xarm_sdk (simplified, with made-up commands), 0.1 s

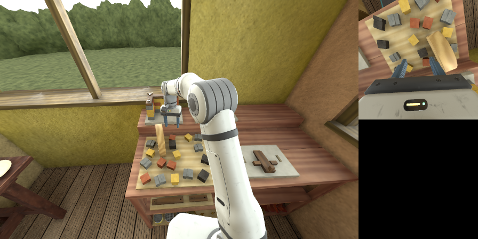R 558 278 251, -14 -5 -99, 7 100 -6, 60. Base. Head 8 39. Camera 8 161 753, 77 10 -63, 13 -99 0
arm.set_servo_cartesian([557.7, 278.1, 251.0, -176.3, -7.8, 175.6])
arm.set_gripper_position(466)
base.move(0.0, 0.0, 0.0)
head.move(7.7, 39.4)

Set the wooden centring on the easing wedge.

arm.set_servo_cartesian([564.8, 325.5, 257.7, -178.2, -9.0, 188.4])
base.move(0.2, 0.0, 0.0)
